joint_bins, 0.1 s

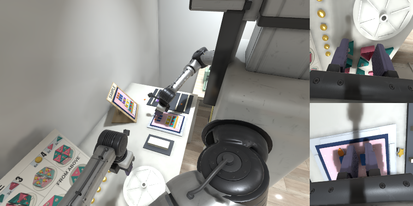R joints 49 59 -94 120 28 -62 75, 398 -268 39, 37 2 -93, 6 -100 0, 16. L joints 71 52 -92 133 69 -85 -4, 354 193 183, 0 0 -100, -100 -6 0, 44. Torso joints 587. Base. Camera 111 383 763, 32 -67 -67, -92 -40 -4

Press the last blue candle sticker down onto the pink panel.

128 128 128 128 128 128 128 0 128 128 128 128 128 128 128 120 128 128 128 128
